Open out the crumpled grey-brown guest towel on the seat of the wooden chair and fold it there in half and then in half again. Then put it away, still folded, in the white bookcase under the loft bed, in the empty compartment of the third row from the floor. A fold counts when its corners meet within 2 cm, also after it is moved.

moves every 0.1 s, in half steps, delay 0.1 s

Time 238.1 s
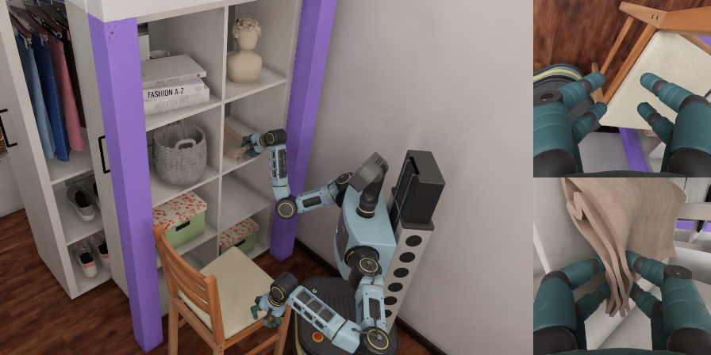C538 R505799689446563556456422546004t518485629i519505629m481506632r481484630e553830626 L530837490481596519409476534034t518526631i519475631m481475631r481525631e604794438

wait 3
Ri500472481m500464473
R502498501t500513495i500482489m500475483r500524488
Rt500501500i500502499m500498495r500506497
Rt501492502i500517502m500516499r500493500
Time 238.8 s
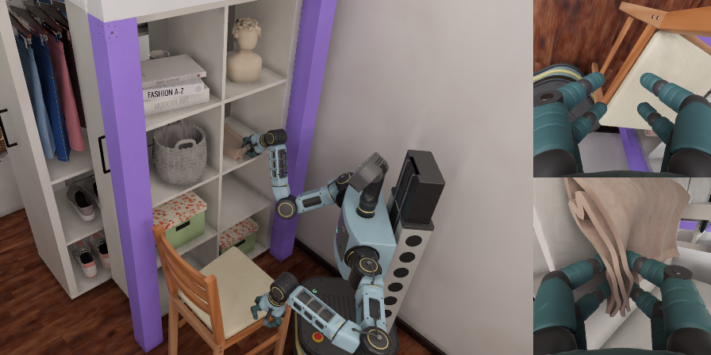C538 R505799689446564555456423546005t518484629i519506629m481506632r481484630e553830626 L530837490481596519409476534034t518526631i519475631m481475631r481525631e604794438

Rt501490502i500520502m500519499r500490501
Rt501490501i500519501m500518499r500489501
Rt500495501i500510501m500511500r500493501
Rt500499500i500502500m500503500r500498500
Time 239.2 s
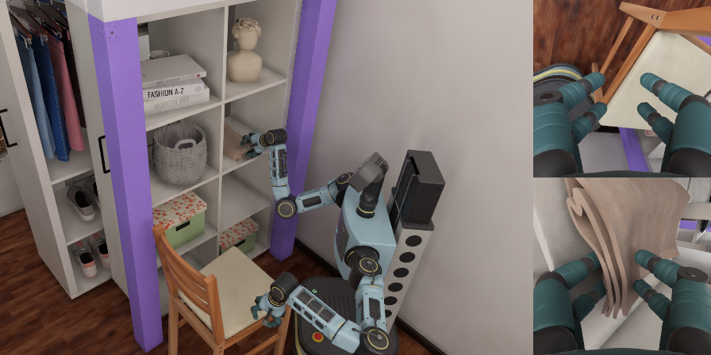C538 R505799689447564555456423547031t519476631i519523631m481523631r481477631e553830626 L530837490481596519409476534034t518526631i519475631m481475631r481525631e604794438

R502498501m500499500r500501500
R503496499t500505499i500492499m500492499r500507499
Rt500508498i500487497m500487497r500513497e497494494
R503494499t500509497i500486496m500486496r500514496
R502494501t500506499i500492498m500492498r500509498e493488484
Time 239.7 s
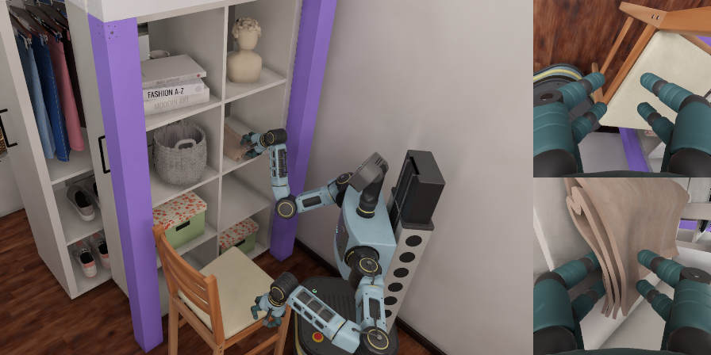C538 R505798689447564555456423547023t519479630i519519630m481519630r481482630e553829625 L530837490481596519409476534034t518526631i519475631m481475631r481525631e604794438

R503494499t500502500i500498500m500498500r500503500e493486480
R504494498t500500501i500502501m500501501r500499501e494486478
R511494493i500502501m500501501r500498501e497492482
R518496485t500499501i500502501m500501501r500498501
